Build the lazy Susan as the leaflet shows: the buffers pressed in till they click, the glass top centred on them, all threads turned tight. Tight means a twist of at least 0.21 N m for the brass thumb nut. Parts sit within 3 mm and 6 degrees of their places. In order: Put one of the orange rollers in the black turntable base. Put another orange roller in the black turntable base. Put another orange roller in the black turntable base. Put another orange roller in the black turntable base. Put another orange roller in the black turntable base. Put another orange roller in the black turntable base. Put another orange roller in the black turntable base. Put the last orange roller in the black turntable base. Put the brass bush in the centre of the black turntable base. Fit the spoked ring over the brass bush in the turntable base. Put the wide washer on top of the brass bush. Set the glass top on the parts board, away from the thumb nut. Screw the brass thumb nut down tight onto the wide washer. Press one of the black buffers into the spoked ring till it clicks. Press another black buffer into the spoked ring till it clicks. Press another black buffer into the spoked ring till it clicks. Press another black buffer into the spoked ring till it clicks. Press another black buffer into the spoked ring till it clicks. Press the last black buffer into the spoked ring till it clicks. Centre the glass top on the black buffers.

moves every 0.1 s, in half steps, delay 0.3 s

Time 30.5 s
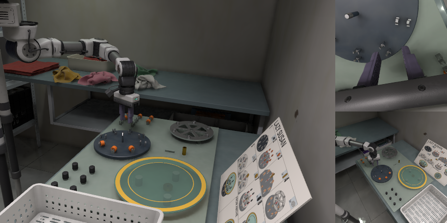C522 R464626530499600500419500558038e416559606

R551500588500476500500
R549506586500476500500e490510508
R545520578500476500500
R534530557500478500500
R517532531500484498500
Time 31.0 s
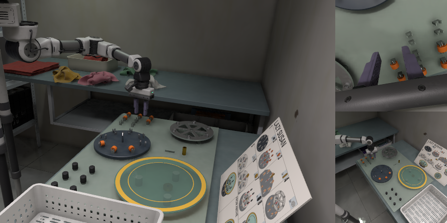C522 R479626557499600500407499537038e409559612

R506526510502492498500
R500518502502496500500
hold
R500502500
hold
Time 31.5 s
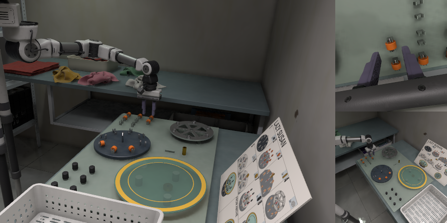C522 R485633567500600500403500523038e408563612

hold
R500522500
R500542500
R500544500498500500500
R500534500
R500520500
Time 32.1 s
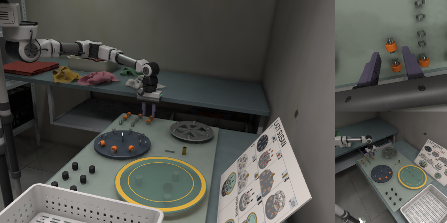C522 R485637567499600500403499523038e409565611

R500512500
hold
hold
R500500500500500500463
hold
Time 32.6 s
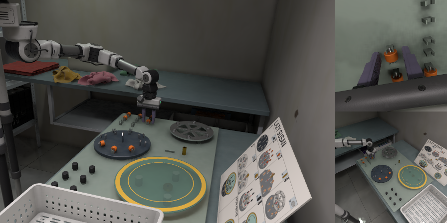C522 R485643567500600499403500523038e409568611

hold
hold
hold
hold
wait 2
R500478500500494500500
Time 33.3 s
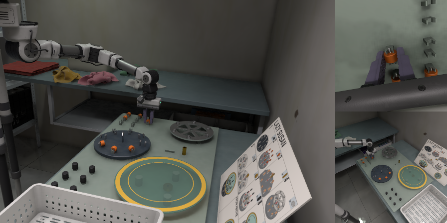C522 R485643567500600499403500523021e409568611

R500456498500486500500
R498448490500474500500
R499454478500466500500
R499468466500462500500
R500478456500462500500
R500488444500464500500
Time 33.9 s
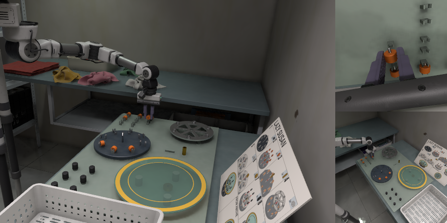C522 R485636566500600499401500513021e408565611

R498494436500464500500
R498498434500462500500e529510473
R498498436500462500500
R500498434500462500500
R500498434500462500500
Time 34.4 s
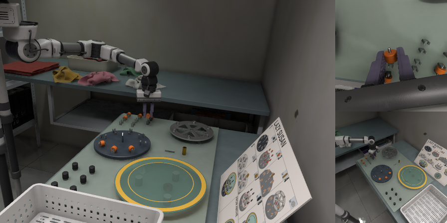C522 R485630552500600500403500475021e415563606

R498498434498462500500
R498498436498462500500
R498498436500462500500
R498498434500464500500
R498498434500464500500
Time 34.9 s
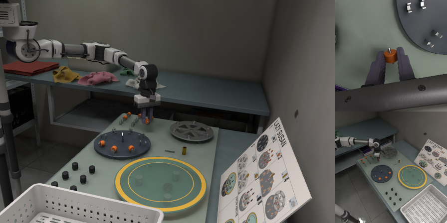C522 R485630534500600500418499443021e423564598

R498498434500462500500
R498496434500462500500
R498496434498462500500
R500498436498462500500
R500502440500464500500
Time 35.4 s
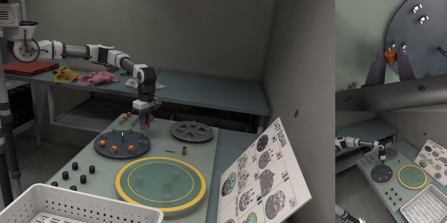C522 R484629517499600500443500418021e431565586

R500510456500468500500
R499518476500474500500
R500516492500484500500
R500510496
R500504498500498498500
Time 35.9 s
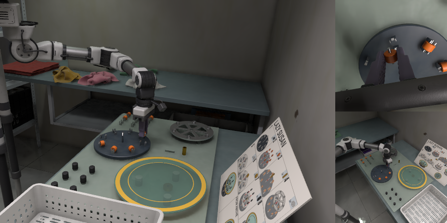C522 R484630502499600500472500404021e435566577

hold
R500500500500500500500
hold
R500502500
R500512500
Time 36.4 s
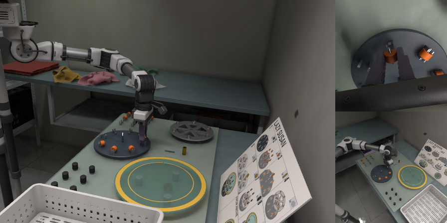C522 R484632501500600500477500403021e435567577

R500524500e498520498
R500526500500500502500
R500520500
R500514500
R500510500
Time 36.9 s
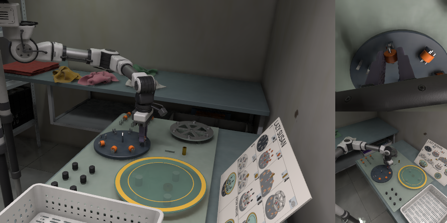C522 R484636501499600500477500403021e435570576

R500506500
R500504500
hold
hold
R500502500500500500512
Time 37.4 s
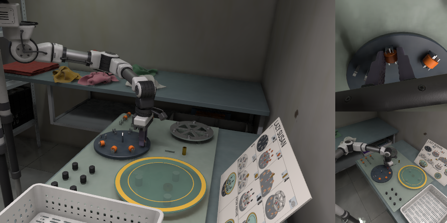C522 R484639501499600500477500403021e435571576

hold
hold
hold
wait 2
R500494500500500500505
R498476502500506500500
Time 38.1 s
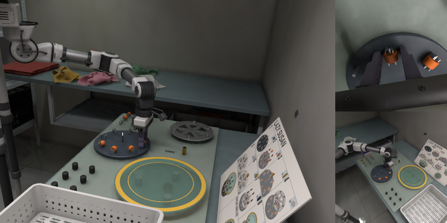C522 R484639501499600500477500403033e435571576

R498456506500512500500
R493456520500522500500
R487466536500534500500
R478484553500538500500
R474496563500538500500
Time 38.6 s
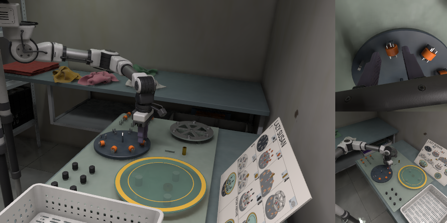C522 R483632503499600500468500405038e435567578

R474500567500538500500
R474500567500538500500
R473500569500538500500
R473502569500538502500
R471502569500538502500
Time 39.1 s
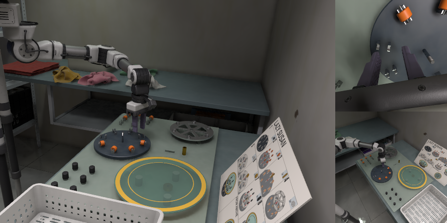C522 R477630517500600500440500420038e428565590

R472500567500538500500e452502548
R473500569500536500500
R473500569500536500500
R473500569502538500500
R474500567502538500500
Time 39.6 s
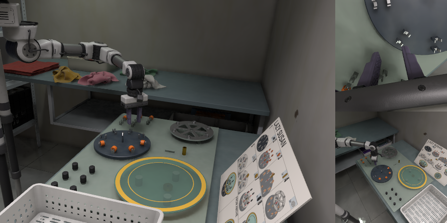C522 R470630536500600500416499446038e416564605

R474500567500538500500
R472500567500538502500
R471500569500538502500
R473500569500538500500
R473502569500538500500
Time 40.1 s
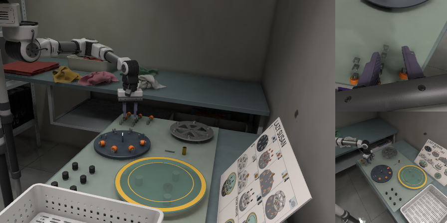C522 R463630554500600500402500478038e401562617

R476504563502538500500
R482512545500532500500
R489518526500526500500e478510507
R496516512500516500500e492510502
R498510504e498506500
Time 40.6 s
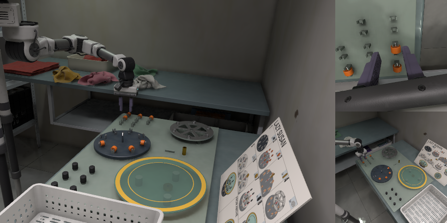C522 R456631572500600499401500516038e384559625

Re498506500
R500502500
hold
hold
R500522500
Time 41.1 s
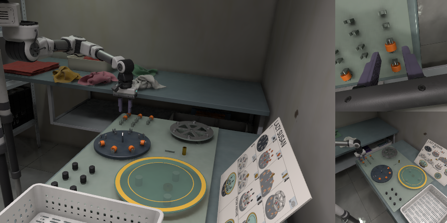C522 R455633574500600499403500523038e382561626

R500542500
R500544498
R500532500
R500520500
R500512500
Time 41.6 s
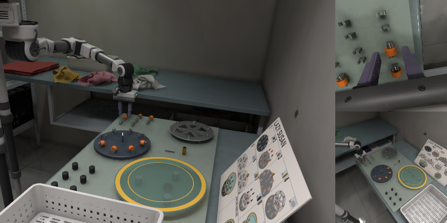C522 R455639574500600499403500523038e383563625

hold
hold
R500500500500500500463
hold
hold
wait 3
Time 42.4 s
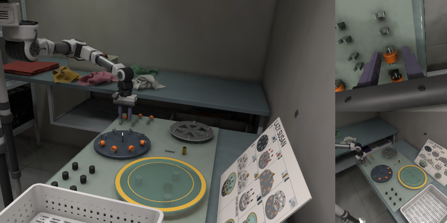C522 R455643574500600499403500523038e383566625

hold
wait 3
R500478500500494500500
R500456496500486500500
R498450490500476500500
R495456482500466502500
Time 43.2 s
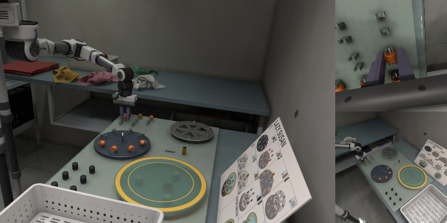C522 R455643574500600499402500522021e383565625

R493466470500462502500
R492476458500462500500
R488488448500464500500
R486494439500464500500
R486498437500462500500
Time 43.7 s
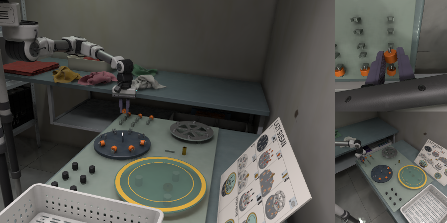C522 R454632569499600500400499495021e385561625

R488498438500462500500e533516485
R486498437500462500500
R486498437500462500500
R486498437500462500500
R486498437498462500500
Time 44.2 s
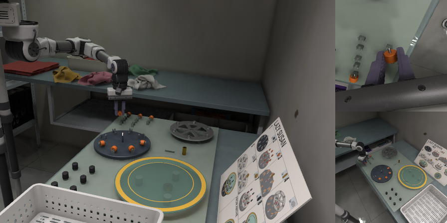C522 R450630553499600500408499461021e394564621

R486498437498462500500
R486498437500462500500
R486498435500462500500
R486498435500462500500
R486498437500462500500
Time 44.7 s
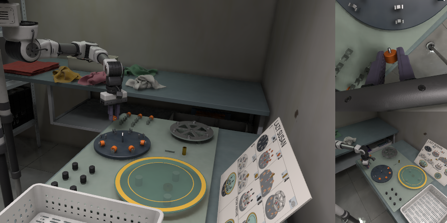C522 R447630536499600500427499432021e405567614

R486498437500464500500e544520458
R486500439498464500500
R486502443498462500500
R492510458500466500500
R497518476500474500500
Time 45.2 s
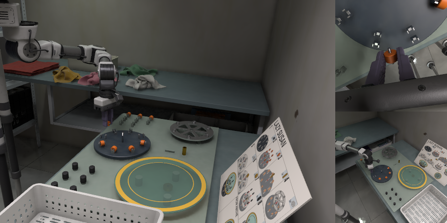C522 R443629521499600500451500413021e414570606

R498516490500484502500
R498508496
R498504500500498500500
R500502500
hold
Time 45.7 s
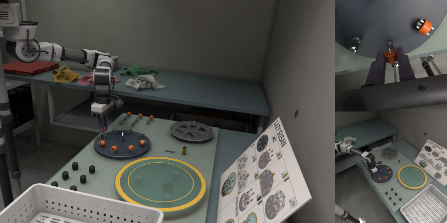C522 R441632511499600500476500403021e420574598

hold
R500512500
R500524500
R500526500
R500520502
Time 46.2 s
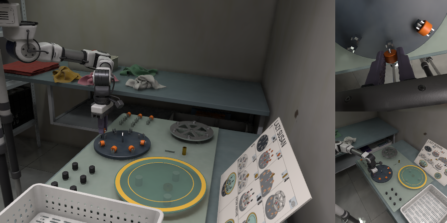C522 R441633511499600500477500403021e420575598

R500514500
R500510500
R500506500
R500504500
hold
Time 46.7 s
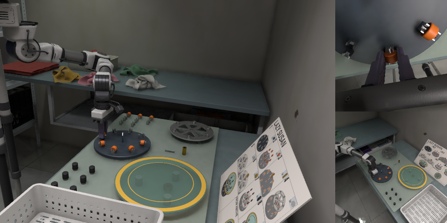C522 R441638511499600500477500403021e419577598

hold
R500500500500500500512
hold
hold
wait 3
R500496500500500500505
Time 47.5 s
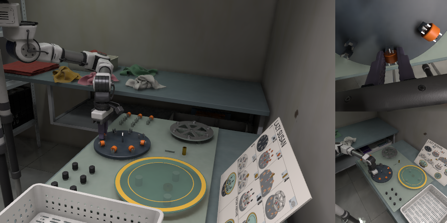C522 R441639511499600500477500403032e419577598

R500476502500494500500
R502458504500488500500
R509456518500478500500
R517466535502468500500
R522482551500462500500
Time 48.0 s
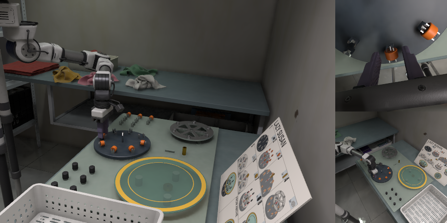C522 R441635511499600500480500402038e419576599

R526496563500462500500e459506539
R529500569500462500500
R531502569500462500500
R530502567500462500500
R530500567502462500500
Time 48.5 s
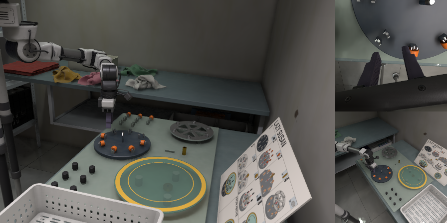C522 R447630525499600500514500401038e411574607

R530500567502462500500
R529500569500462500500
R529500569500462500500
R532500567500462500500
R532500567502462500500
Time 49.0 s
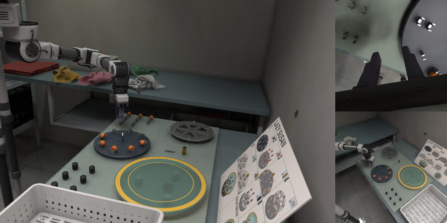C522 R455630542499600500545500410038e403574614

R530500567502462498500
R530500567500462498500
R529500569500462500500e482508507
R530502567500462500500
R530502567500462500500
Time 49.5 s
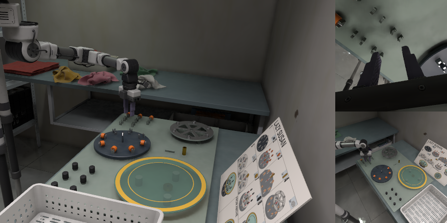C522 R464630562499600500576500435038e394573619

R530500567500464500500
R528502563502464500500
R520512547502468498500
R513518526500474498500
R506516512500484500500
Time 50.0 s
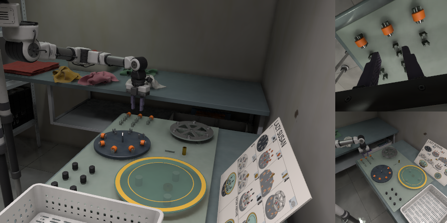C522 R471630579499600499593501464038e392574620

R502510504
hold
hold
hold
R500522500
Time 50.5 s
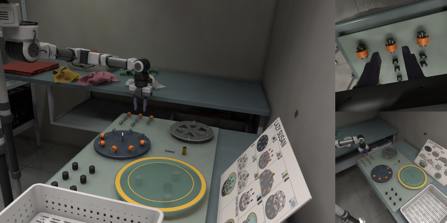C522 R473633583499600500597501477038e391576620

R500544500
R500546500
R500532498
R500520498
R500512500
hold
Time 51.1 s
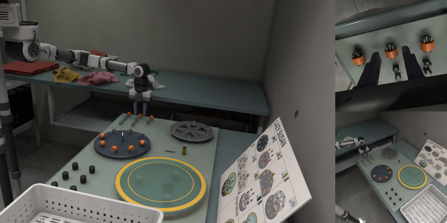C522 R473641583499600500597501477038e391580619

hold
R500500500500498500463
hold
hold
hold
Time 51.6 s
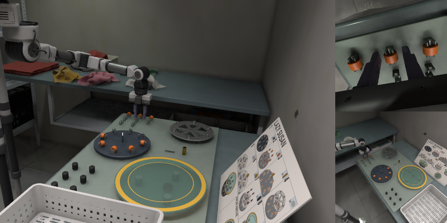C522 R473643583499600500597501477038e391580619

hold
hold
hold
hold
R500476500500504500500
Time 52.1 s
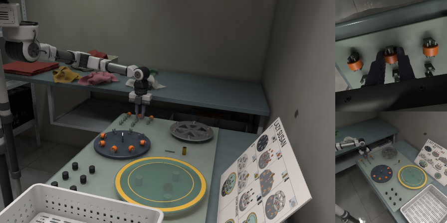C522 R473643583499600500597501477021e391580619

R500450494500510500500
R503440470500522500500
R506446440500532500500
R511464416500532500500
R512486402500530500500
R514496396500530500500e559502462
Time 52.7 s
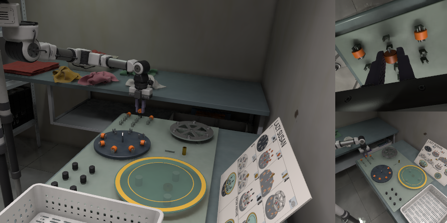C522 R474632577499600500593500463021e395574619

R514498394500532500500e560504458
R514496394500530500500e560502454
R512496394498530500500
R512496394498530500500
R514496396500530500500
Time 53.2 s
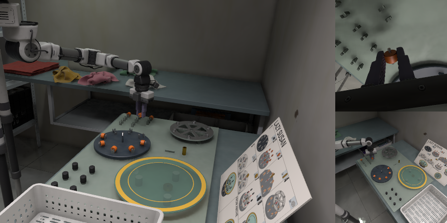C522 R477630550499600500579501438021e410574608

R514496398500530500500
R511500406500528500500
R508510436498522500500
R505518466498516500500
R503516486
